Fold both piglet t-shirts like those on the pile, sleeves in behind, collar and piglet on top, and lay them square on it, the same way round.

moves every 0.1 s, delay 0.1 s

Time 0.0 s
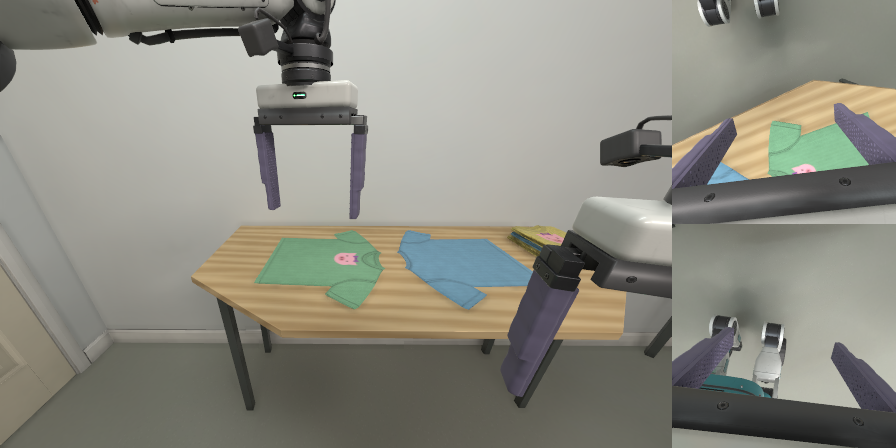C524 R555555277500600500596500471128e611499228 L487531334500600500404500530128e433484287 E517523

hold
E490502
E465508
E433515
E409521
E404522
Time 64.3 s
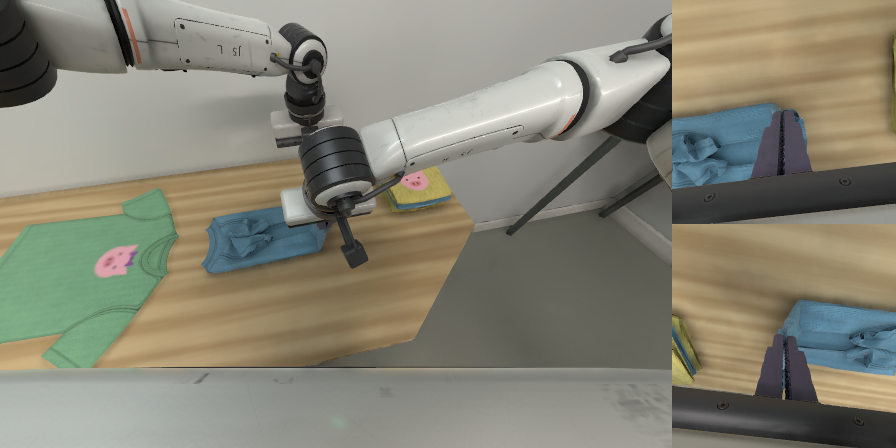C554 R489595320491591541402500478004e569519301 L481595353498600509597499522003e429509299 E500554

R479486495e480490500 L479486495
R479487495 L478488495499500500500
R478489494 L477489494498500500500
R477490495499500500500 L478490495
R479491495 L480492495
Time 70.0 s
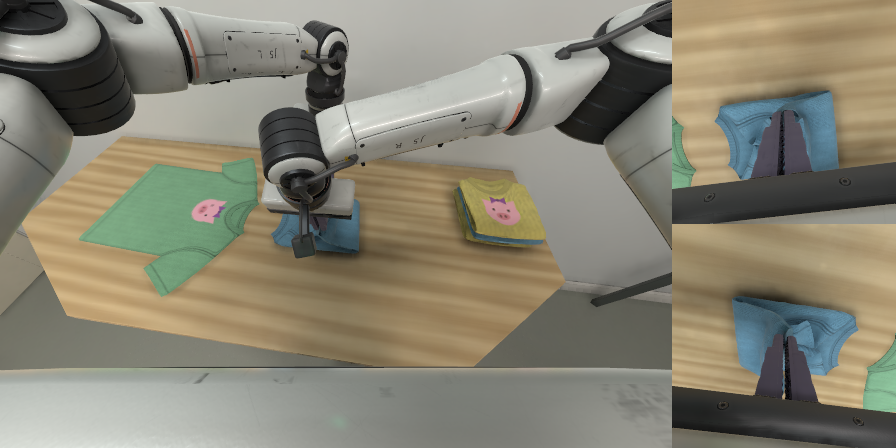C554 R489597319504594534401500511004e560519302 L493597354500600500599500489003e440516302 E500554

R509499501500502499500e506496499 L512500500 B500500507
R507500501500502500500e504496499 L509500500500501500500 B500500505
R505500500500502500500 L507500500501502500500
R504500500 L505500500
R504500500 L504500500500501500500
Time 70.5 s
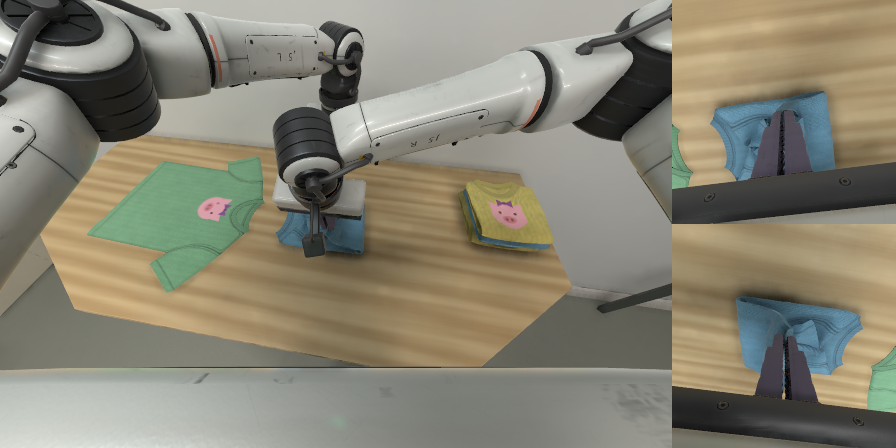C554 R493596320505594534401500515004e563518302 L498597354500600500599500485003e445518302 E500554

R502500500500501500500
L501500500
hold
hold
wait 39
R496490500 L497492500
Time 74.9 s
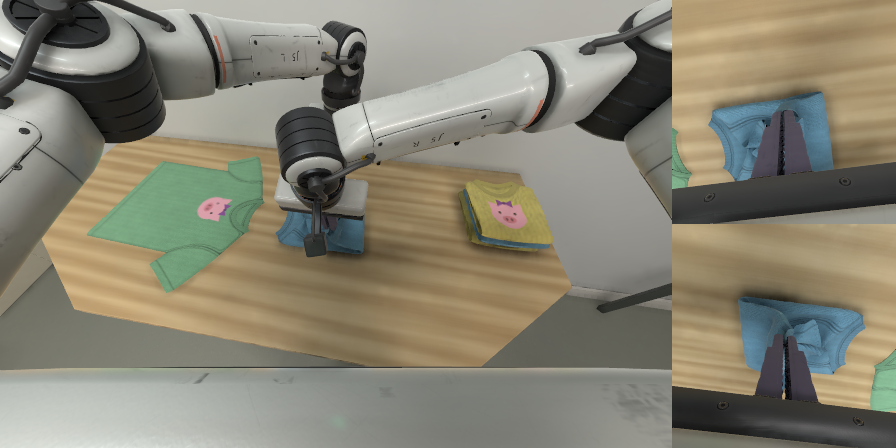C554 R494596320505594534401500516004e564518302 L499597354500600500599500485003e446518302 E500554

R492482500500499500500 L494484500500499500500
R490483500 L491484501
R489490501500499500500 L490491501
R487498502 L488499501499500500500
R486506503 L486506501
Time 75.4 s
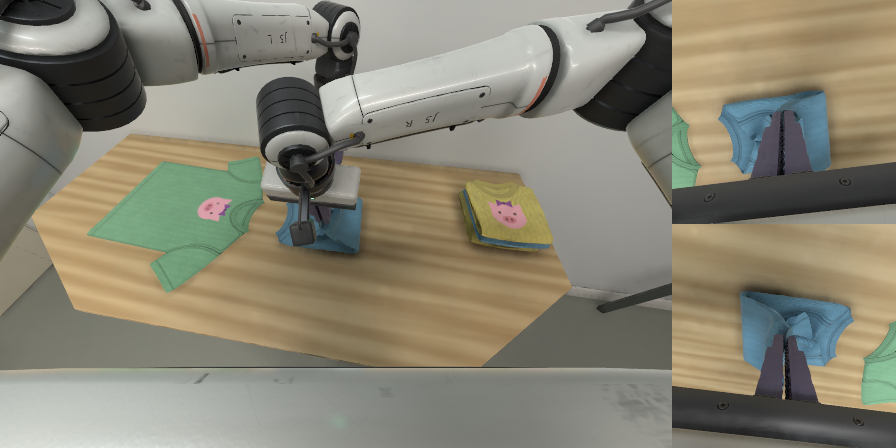C554 R490590320505594534401500514004e560515302 L495591354500600500599500486003e443515301 E500554

R485513502499500500500 L484513502499500501500
R484517502 L483516502
R484518503 L483517502
R484518502 L483518502499500500500
R485517502499499501500 L484517502
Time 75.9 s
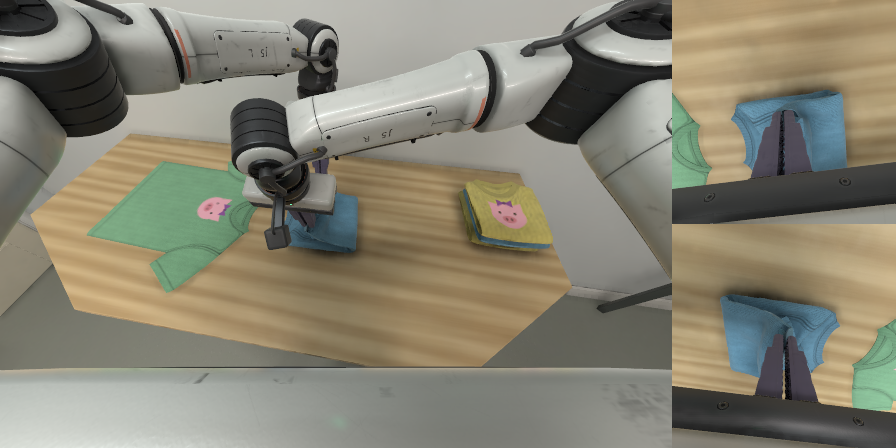C554 R481597321505594533401500514004e552520302 L487597355500600499599500486003e436517302 E500554

R486517502 L485516502499500500500
R486517502499500500500 L486516501
R487516502499500500500 L488516501499500500500
R492509501 L492510501
R498503500
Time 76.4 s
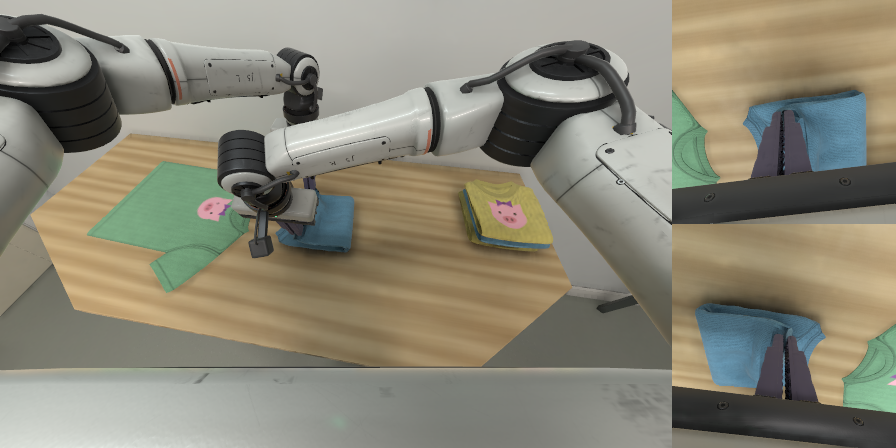C554 R474606322505595531401500514004e544526302 L479607356500600497599500486003e432522303 E500554

hold
hold
hold
R497507500 L497507500
R495514501499500500500 L494514501
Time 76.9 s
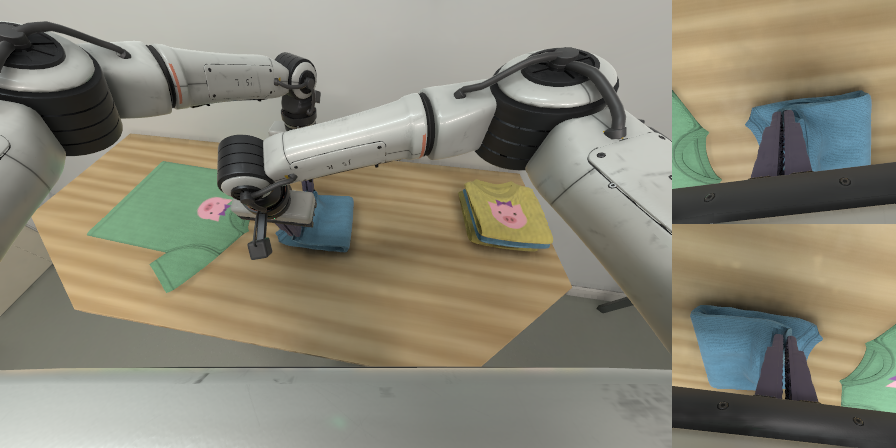C554 R473607322504595531401500514004e543527302 L478607356499600497599500486003e431523303 E500554

R495514501 L494515501
R496509501499500500510 L496510501500500500510
R497504500499500500508 L497505500500500500509
R498502500499500500515 L498502501500500500516
R498501500 L498501500
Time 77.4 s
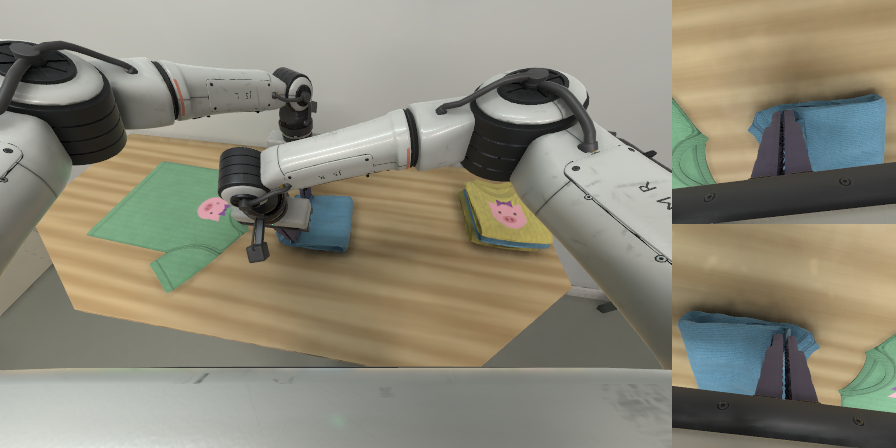C554 R471613323504596529401500514004e541530302 L476613357500600497599500486003e430526303 E500554

R497501500500500500514 L498501500500500500521
R496501500 L497500501
R496500501500500500508 L496500501500500500522
R496500501 L495500501
R495500501 L494501501
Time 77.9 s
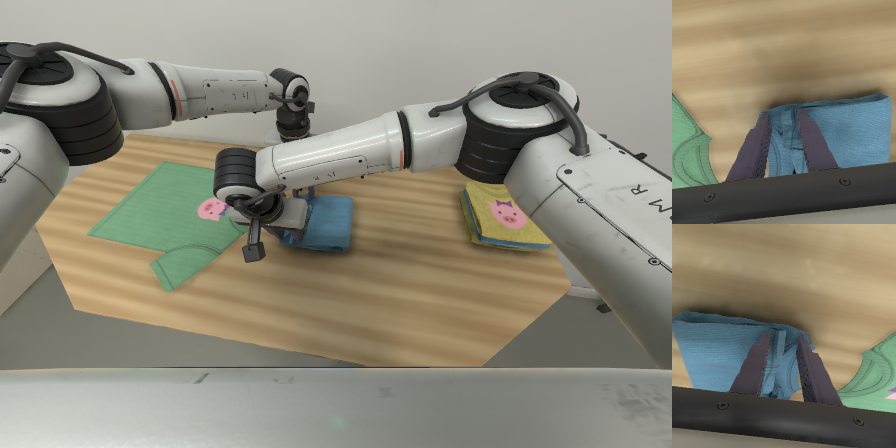C554 R469613323504596529401501514034e539531302 L474613357500600496599500486034e429526303 E500554

R492501501 L493501501
R490501501 L491501501
R489501501 L488500501
R488501502 L487500502
R488501502 L488500502
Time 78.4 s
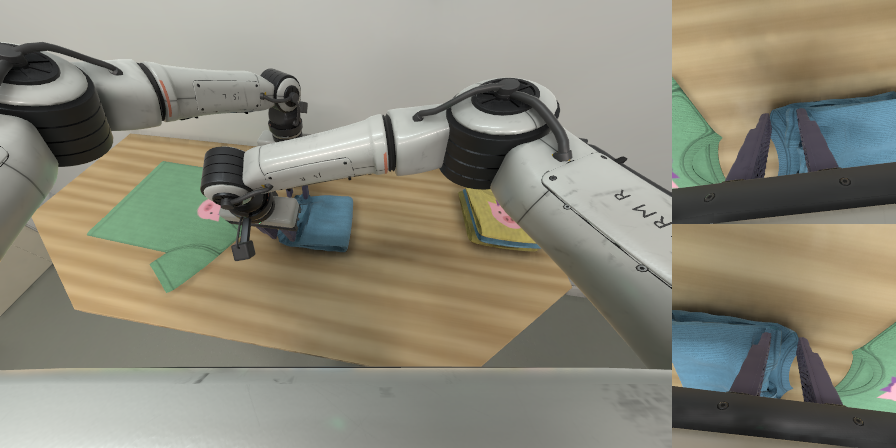C554 R465613323505596528401501514034e535532300 L470614357500600496599500486034e426526302 E500554

R491500501 L490501501
R495500501 L494500501
hold
R500500500
hold
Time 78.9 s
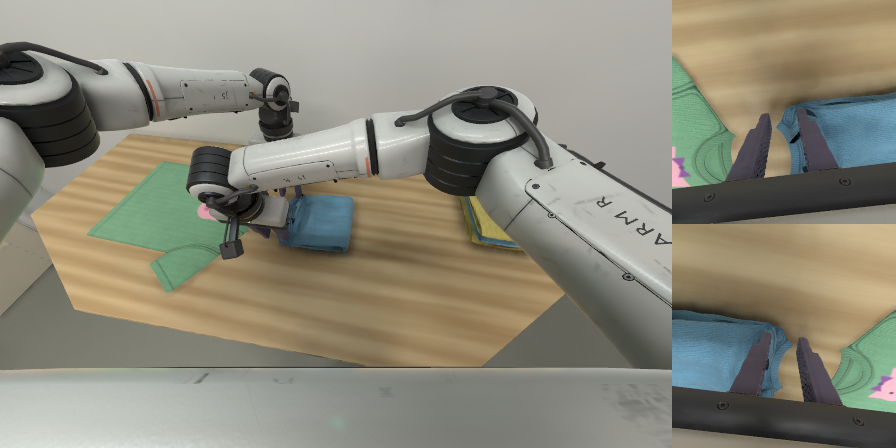C554 R461614324505596528401501514034e531533299 L465614358500600496599500486034e423526302 E500554

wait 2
R496501502500500501500 L496502500
R492502503500500502500 L491504500
R490503502 L489504500
R492502502499500501500 L491502500
R495501502499500502500 L494501500
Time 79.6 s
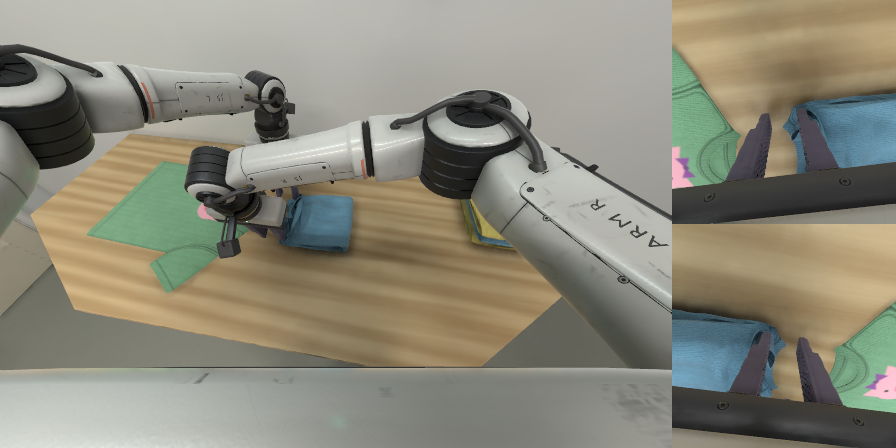C554 R458614325503596529401499514034e529533298 L462615358500600497599500486034e421526302 E500554

R496500501500500502500 L496500501
R497496501 L497496501
R497492500500500501503 L498492500500500500503
R498490500500500500503e502500500 L499490500
R500490499500500500503 L499490501
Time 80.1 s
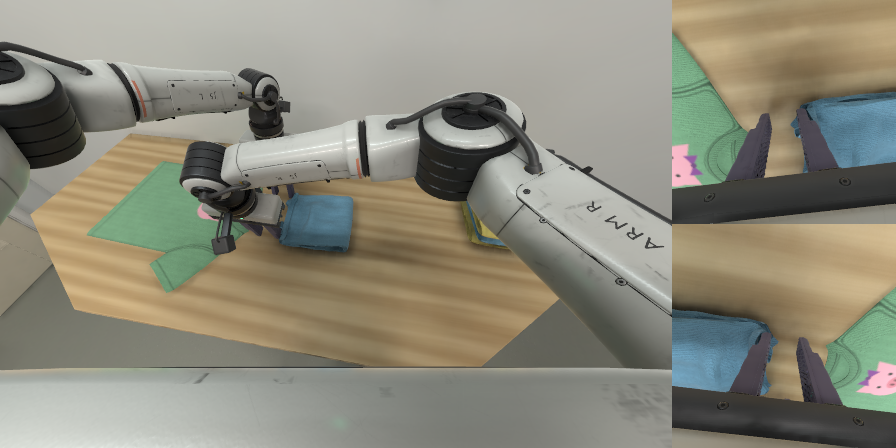C554 R456613325500596528401496514034e529533298 L460613358500600497599500486034e419525301 E500554

R500494499500500500503e501504500 L500493501e500498500
R500498500500500500503e501511500 Le502496500
R501500500500500500504e500516500
R503498500500500498500e498512499 L502499500500500499500
R505497499499500496506e497506498 L505497499500500498503
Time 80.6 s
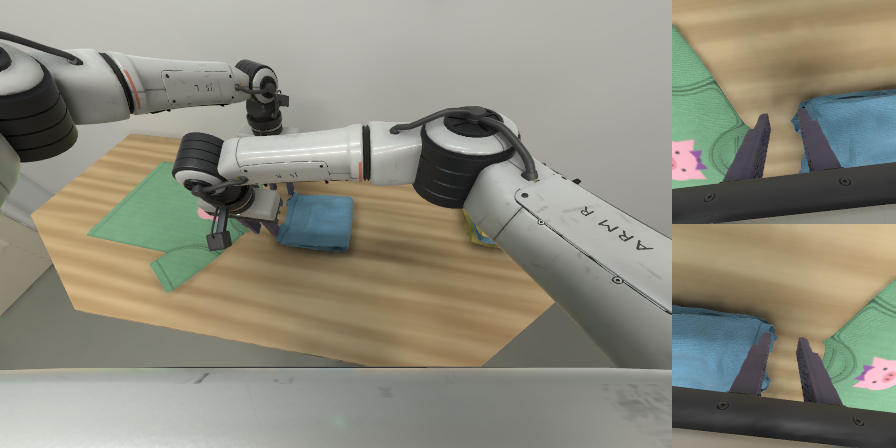C554 R455610325500596528401497514034e529538298 L460611359499600497599500486037e420523301 E500554

R509497498499500496500e498501500 L510496498499500497500
R513497497499500496500 L514496498499500497500
R518497497498500496500 L518498497500500497500
R519498497498500496500 L520498497500500497500
R513499498499500497500 L514499499
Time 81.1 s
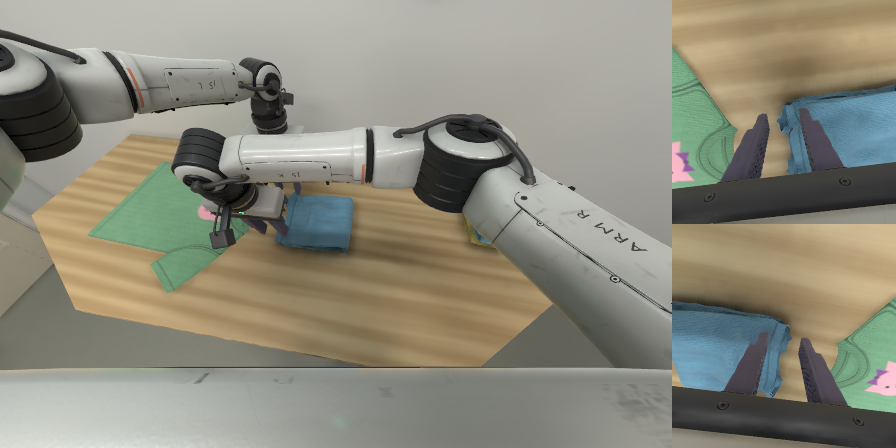C554 R460609324507596526401503514040e531539299 L465610358504600496599496486040e421523301 E500554

R505500499500500498503 L505500500500500499503
hold
hold
hold
R500500500500500500503
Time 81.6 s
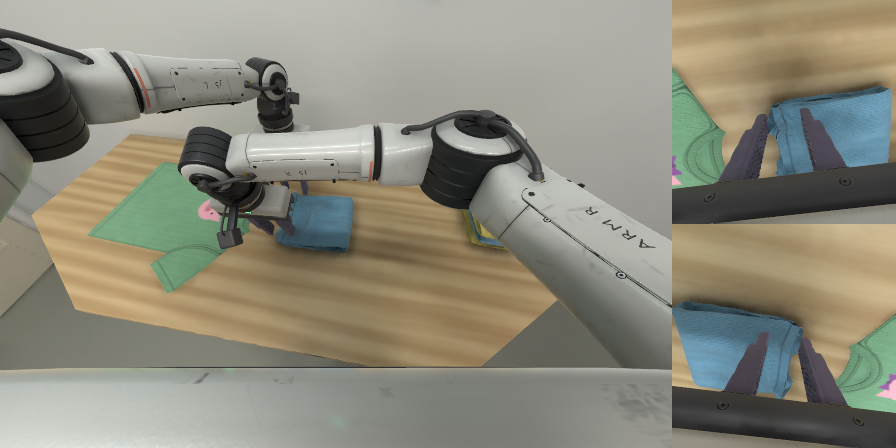C554 R465609323511596525401507514040e532538299 L470609357506600496599493486043e422524302 E500554

R500500500500500500503
hold
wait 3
R500496499503500501497 L500495500500507501500
R500491497506500502500 L501490500501515502497
R501489497507500502500 L502488499501518502500
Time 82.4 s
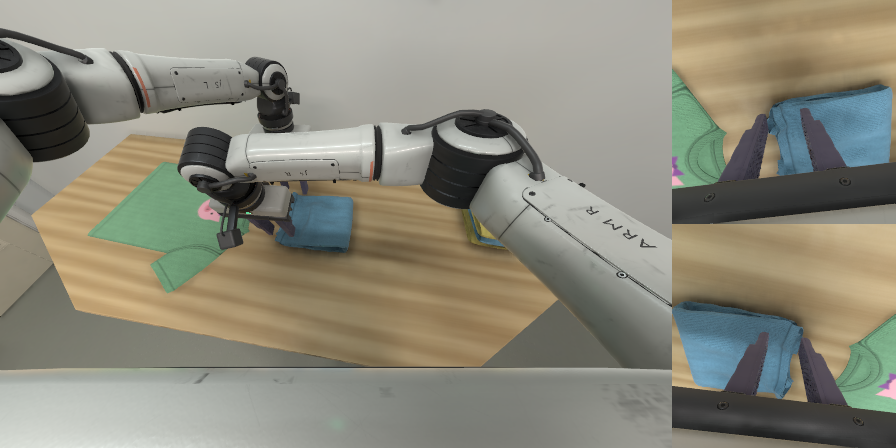C554 R465608323510596527401507514040e533538299 L469609357506600495598494482043e422523301 E500554

R501489498507500502500 L501489499501518502500
R500490498507500502500 L500489500501518502500
R500490497507500502500 L501489500500517502500
R500494498 L501493500500511502500
hold
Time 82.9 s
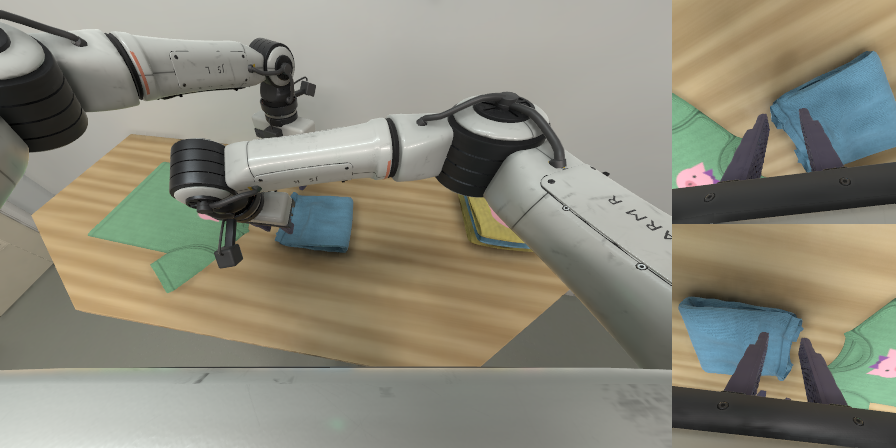C554 R465602322506592540401500514040e536534301 L470602357500600496586498450040e424521302 E500554

hold
hold
B500500499
B500500492
B500500478
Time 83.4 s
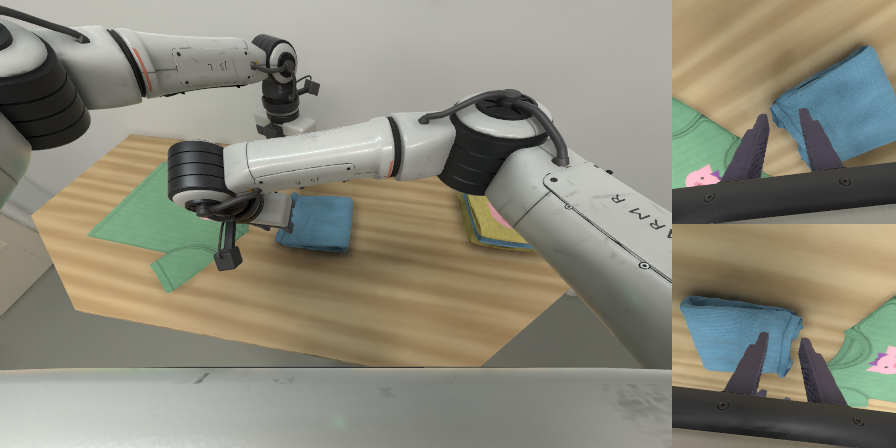C554 R465602322506591540401500514040e536534301 L470602357499600496585499447040e425520301 E500554

R501500500 L501500500 B500500463
L502500500 B500500450
B500500440
R501500500 L501500500 B500500433
B500500431
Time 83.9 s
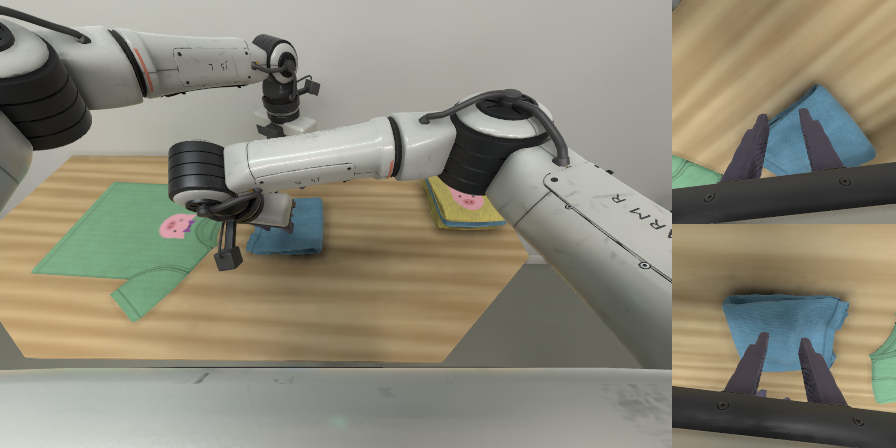C554 R465602322506591540401500514040e536534301 L470602357499600496585499447040e425520302 E500554

L501500500 B500500432
B500500436
B500500444
L499500500 B500500456
R499500500 B500500469
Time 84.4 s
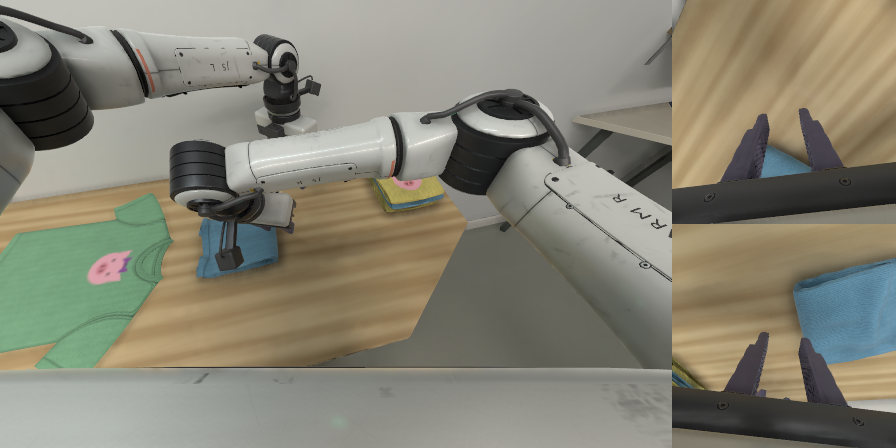C554 R465602322506591540401500514040e534534301 L471602357499600496585499447040e424520300 E500554

B500500484
R498500500 L498500500
hold
hold
R501500500
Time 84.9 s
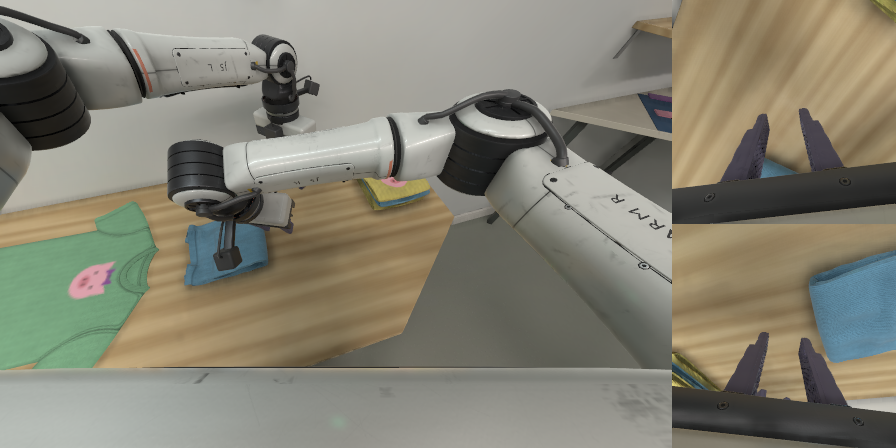C554 R465602322506591540401500514040e536534301 L470602357499600496585499447040e425520302 E500554

hold
hold
L499500500500501500500
R499500497500497500500 L497500499500508499500
R498501494500494500500 L494500498499515498500
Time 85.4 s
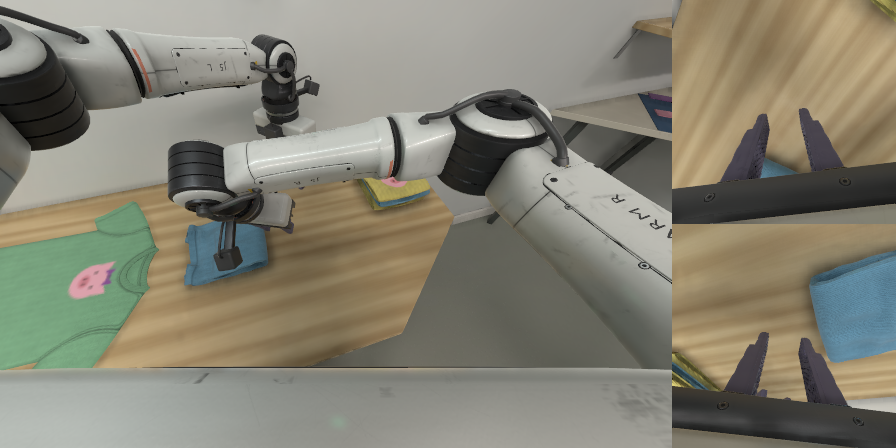C554 R465602322506591540401500514040e536534301 L470602357499600496583499445040e425520302 E500554

R498501492501492500500 L493500498499518498500
R498501493501493500500 L493500498499518498500
R498501493501493500500 L493501498499518498500
R498501493500492500500 L492501498499519498500
R498501494500493500500 L492501498499519498500
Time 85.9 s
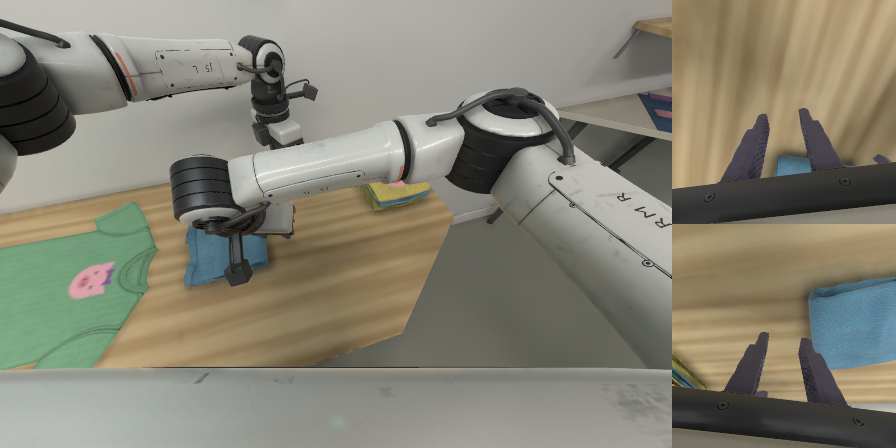C554 R464602317500591542400500499040e538534301 L466602356502600495560495420040e420521301 E500554

R497501494501493500500 L493501497499518498500
R497502494501493500500 L492501497499518498500
R498502495500493500500 L492501498499518498500
R498502495500492500500 L493501498499518498500
R497502495501492500500 L492501498499518498500
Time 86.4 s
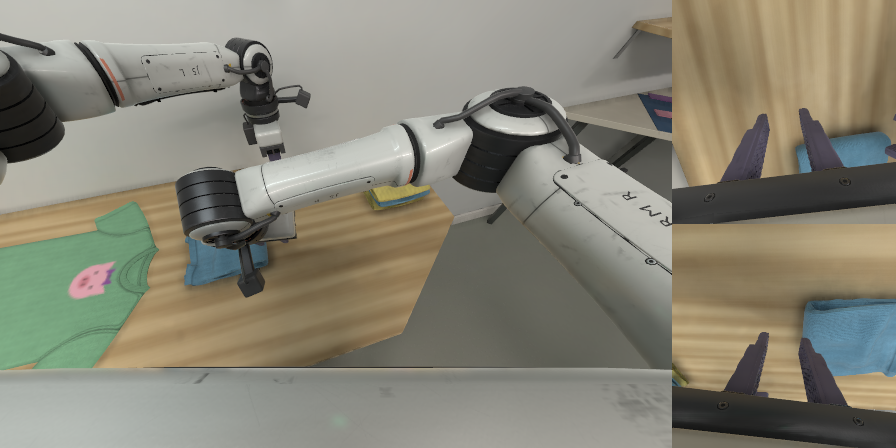C554 R463603315495591542401500487040e539534302 L462602355503600492532492406040e416523300 E500554

R497501496501493500500 L492501497499518498500
R497501497500493500500 L492501497499519498500
R497502498500493500500 L492501498499519498500
R496502498500493501500 L492501498499518498500
R496502498 L492501497500518498500
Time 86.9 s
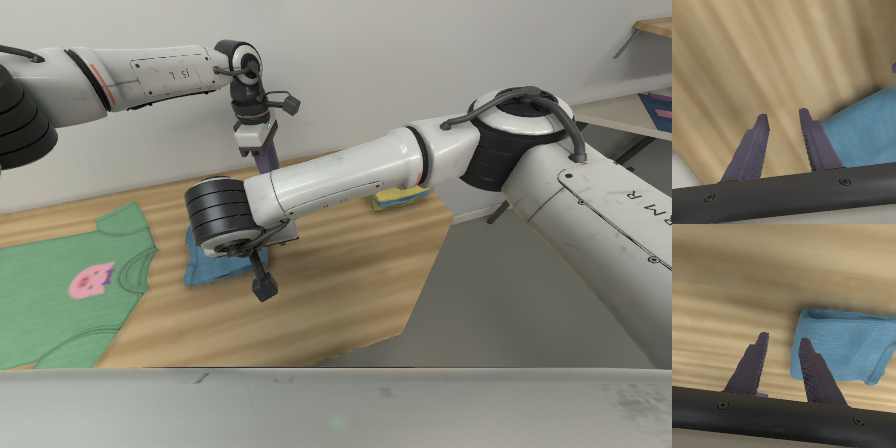C554 R461604312488590542404500472040e541534302 L457603353504599489493489401040e413525299 E500554

R497502499500499500500 L493501496500518498500
R496502499 L493502496500518498500
R496503499 L492503496501518498500
R496503498 L492503495501518498500
R496502498 L493502495500518498500e492499496
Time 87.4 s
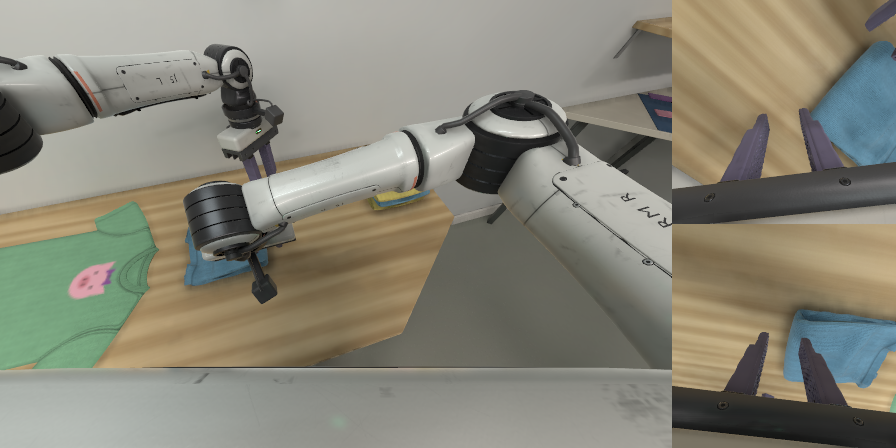C554 R459605312487590541405500470040e540535302 L453604351504599489459491409040e409526298 E500554

R496502499 L493503494500518498500e493498497
R497503499 L493503494501518498500
R497503499 L493504493501518498500
R496503499 L493504493500518498500
R496503499 L493504493500518498500
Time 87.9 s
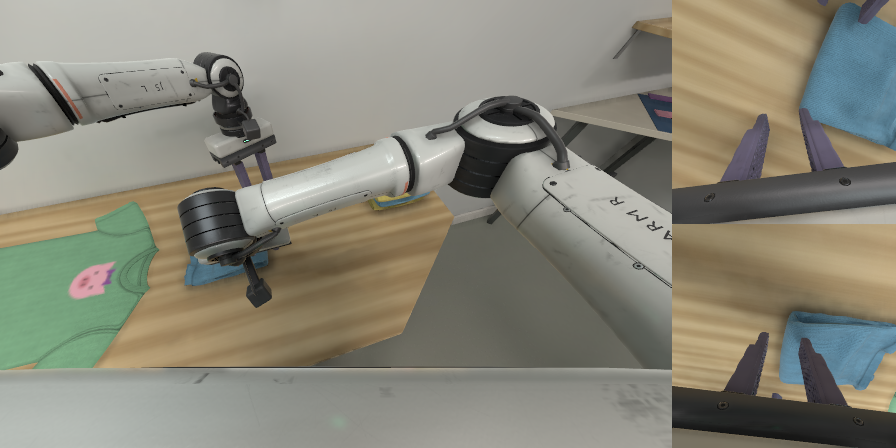C554 R457607311487590541405500470040e538536301 L449606348504599489430494429040e404526296 E500554

R496503499 L493504492501518498500
R496503498 L493505492501518498500
R497503498 L494505492500518498500
R497503499 L493505492500518498500
R497503500 L493504492501517498500
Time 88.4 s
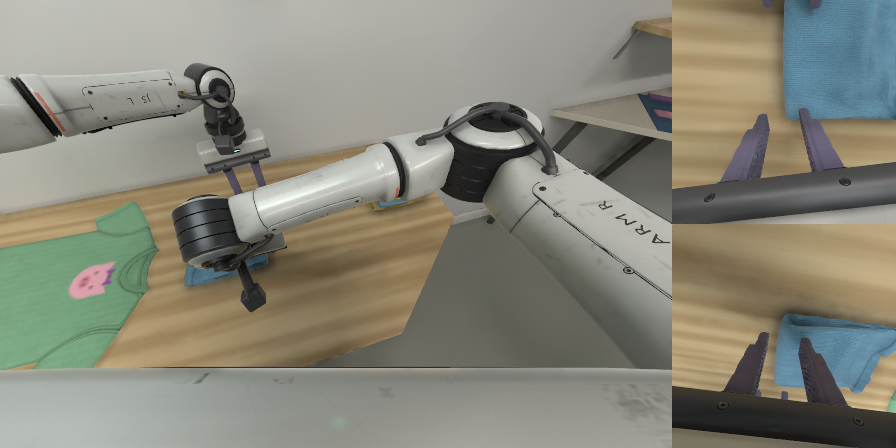C554 R455609310487590541405500470040e536537301 L445608343504599488409498458040e398528293 E500554

R498502500 L496502495500510499500
hold
L500500500500500500500
hold
L500500500
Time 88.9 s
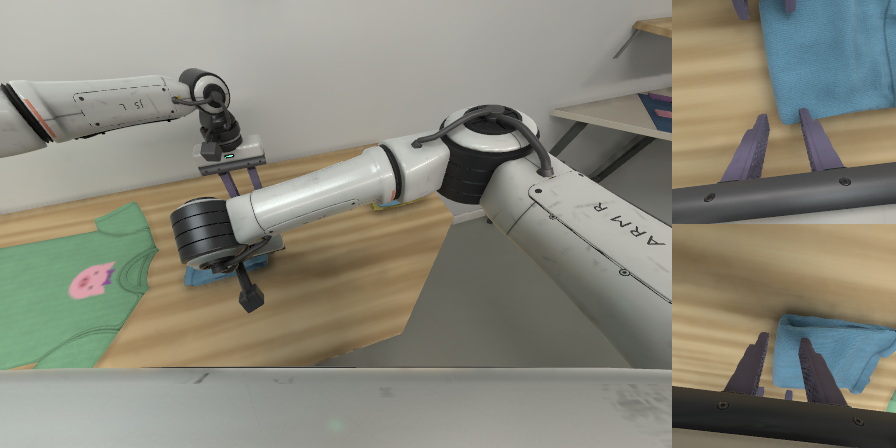C554 R454609310487590541405500470040e535537300 L444609342504599488405500470040e396528292 E500554

R500501500 L500501500
R500506500 L500506499
R499510500500500500497 L500512499500500500497
R499511501 L500513499
R499509501 L500511499
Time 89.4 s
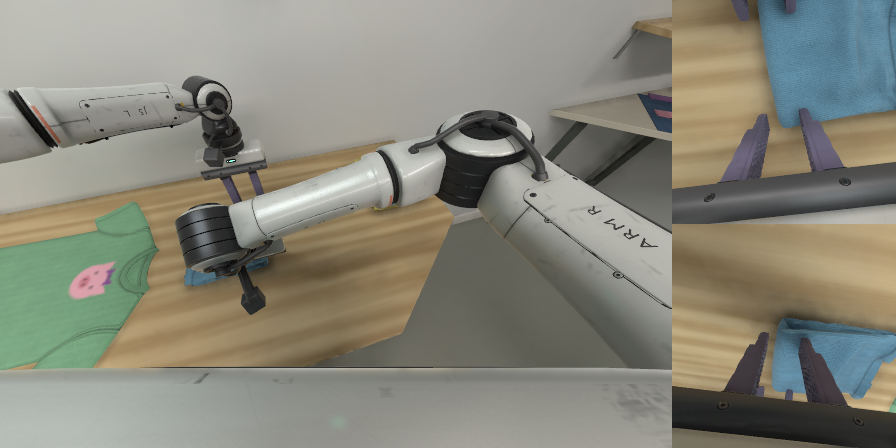C554 R454612310487590541405500470038e535539300 L444613341504599488405500469038e396529292 E500554

R499508500 L500509499
R500507500 L500508500
R500507500 L500507500
R500506500 L500506500
R500505500 L500504500
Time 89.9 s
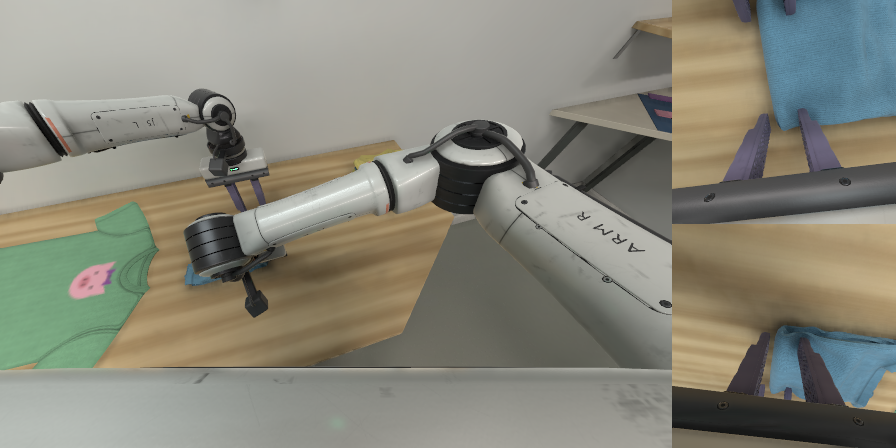C554 R454616311487590542405500470037e534541300 L444617341504599488405500469037e396532292 E500554

L499503500
R500503500 L499503500
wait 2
R500502500500500499496 L499502500500500500496
R499502500500500499491 L498502500500500500491
R498503500 L497502499
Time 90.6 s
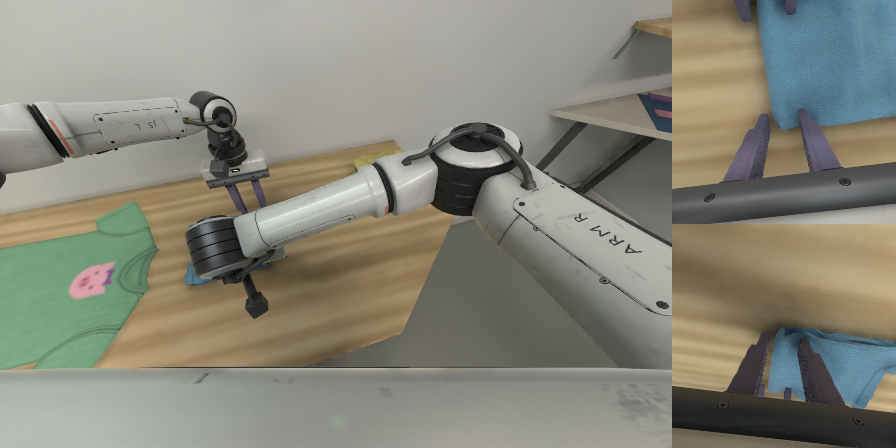C554 R453617311486590542405500470037e534542300 L444618341503599489405500469037e396532292 E500554

R498503499500500500487 L497502499500500500487
R498502499 L498502500
R499502500500500499495 L498502500500500499495
R498503500 L497502499
R498503499500500500495 L497502499500500500496
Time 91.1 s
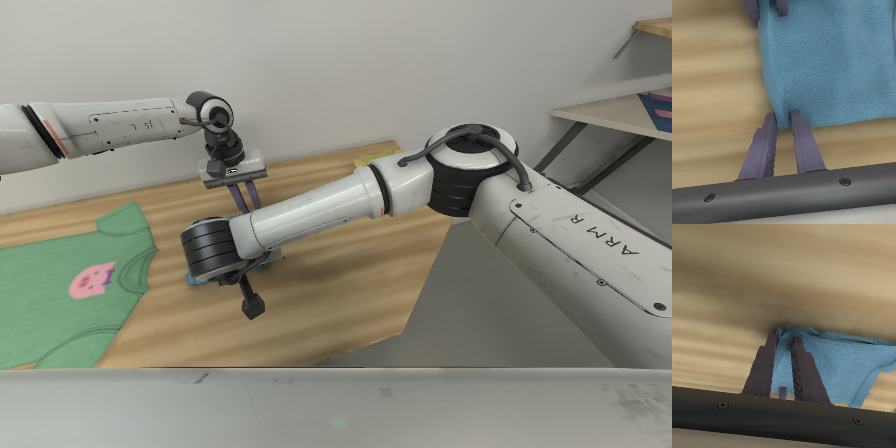C554 R452617310486590542405500470019e533542299 L443618341504599489405500469020e395532291 E500554

R498502499 L497503500
R499503500499500499495 L497503500500500500495
R498503499 L497502499
R498503499 L497502499
hold
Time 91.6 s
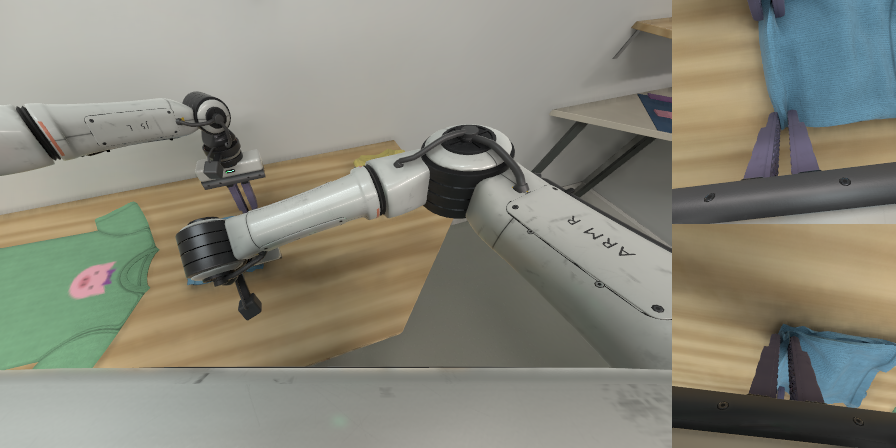C554 R451617310487590542405500470012e532542299 L442618341504599489405501469012e394532291 E500554

hold
R499503499500500500494 L498503500499500500494
R499503499500499500494 L498503500499500501494
hold
R500503500499500500500
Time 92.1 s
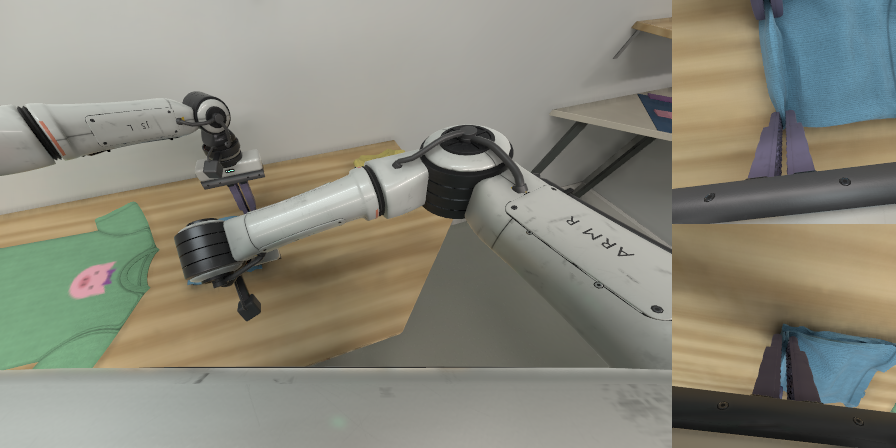C554 R451617310486589542405500469007e531542299 L441618341504599488405500469007e394532291 E500554

hold
hold
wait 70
R498496499 L497495499
R496488498 L495487499
R496483498 L495481499e494488495
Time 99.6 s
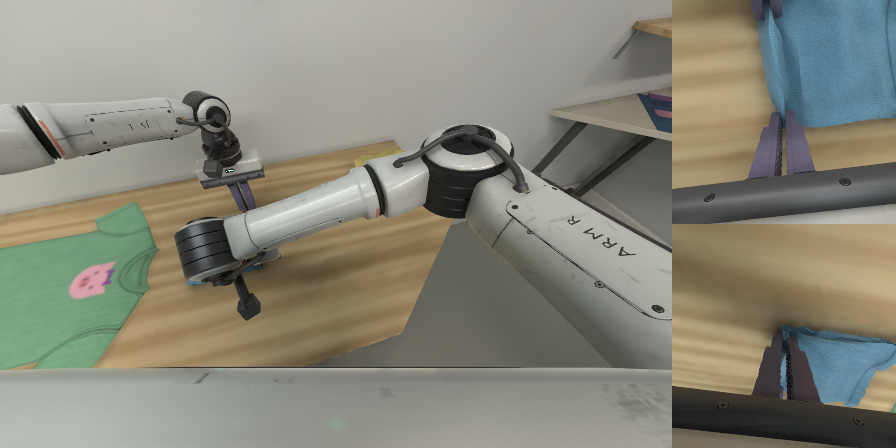C554 R450616310486590542405500470007e531541299 L441617340503599488405499469006e394532291 E500554

R497480498 L497479499e495486495
R498479498 L498477500
R499477499 L499476500
R499475500 L500474500
R501474500 L501473500
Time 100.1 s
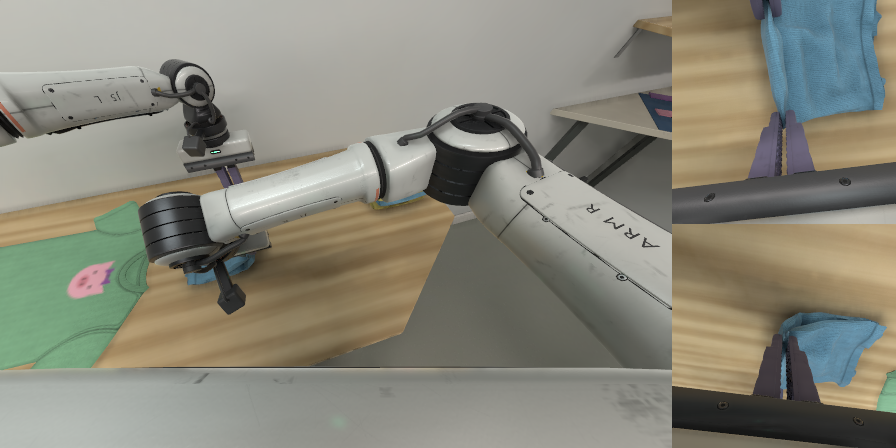C554 R449606309486590542405500469007e531536299 L439606340504599488405500469006e392525289 E500554

R502472500499500500500 L502471501
R503469501 L502470501499500499500
R503467501 L503468501
R504467501499500499500 L504467502
R505468502 L505468502
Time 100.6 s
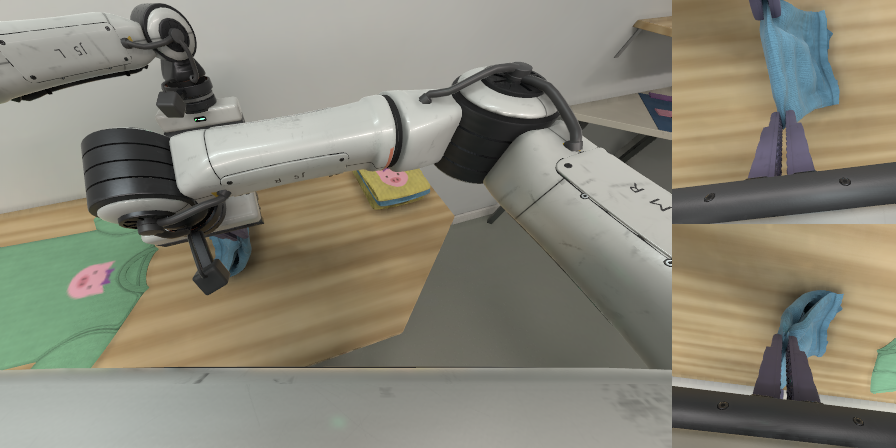C554 R450588309486590541405499469007e532528299 L440588340505599487405500469006e392519288 E500554

R505469502 L506469502499500500500
R508469503500499499500 L507469503499499499500e509485502
R512469504500497498500 L510469504500497498500e509483501
R516470506500496498500 L514470505500496498500e511487502
R520471507500496497500 L517472505500496498500
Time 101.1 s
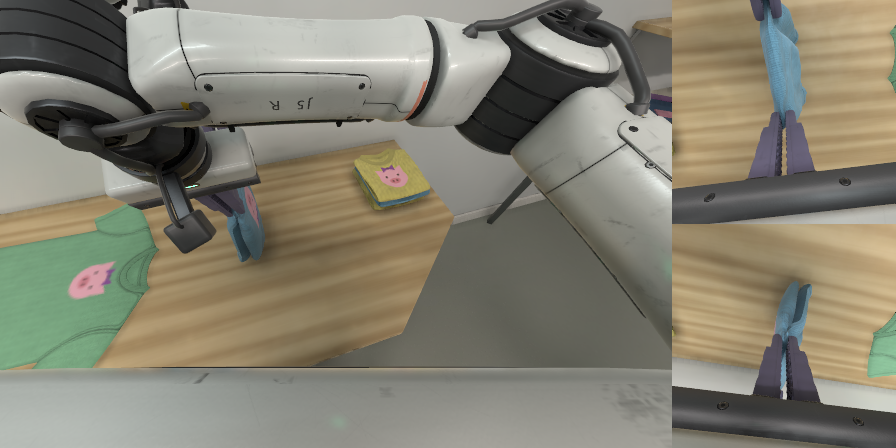C554 R454572311487591540405501468007e536519299 L443572341506599487405501468006e397511289 E500554

R523473509500496497500 L518473507500496498500
R525476509500496497500 L519476507500496497500
R527479511501493496500 L519478508501493495500
R529480514502489494500e528483499 L519480509502489494500
R531482517502488493500e531479496 L519482511503487494500
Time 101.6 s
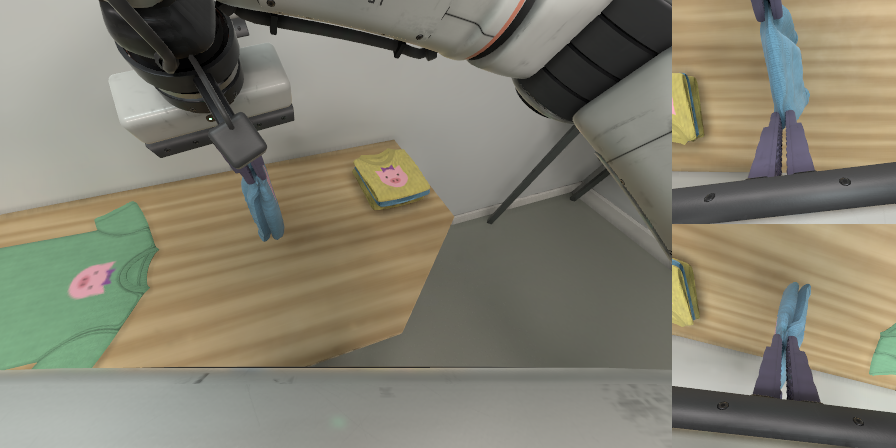C554 R467557316489591540409507458007e547512300 L454556345513598488409507458006e405506292 E500554

R533484519502488493500e531485496 L521484512503487493500
R535487521502487493500e531495498 L521487513502487493500
R533490521502488493500 L520490513502488494500
R521495512501493496500 L513495508502493496500
hold
